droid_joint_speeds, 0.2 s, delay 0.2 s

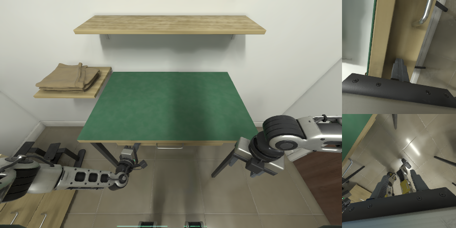R joints 90 68 -123 138 67 -70 105, 254 -242 903, -5 0 -100, -52 -85 3, 60. L joints 36 36 -110 79 -59 -63 51, 432 175 734, 94 -17 -29, -30 0 -95, 0. Torso joints 481. Base. Head 0 50. Camera 117 0 1349, 64 0 -77, 0 -100 0

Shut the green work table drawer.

[0.00, 0.00, 0.00, 0.00, 0.00, 0.00, 0.00, 0.46, 0.03, -0.01, 0.02, -0.02, 0.01, 0.04, 0.00, 1.00, 0.000, 0.000, 0.000, 0.00, 0.00, 0.00]
